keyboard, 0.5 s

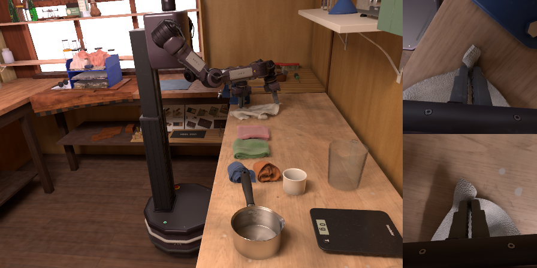R 387 569 1622, 27 96 2, 14 -2 -99, 4. L 200 618 1722, -1 100 5, 92 -1 39, 5. Base. Camera 1514, -3 42 91, 100 7 0

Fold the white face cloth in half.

R> a2 r7 s2 i1 e1 x4 L> d4 r32 s5 i1 e2 l3 x5
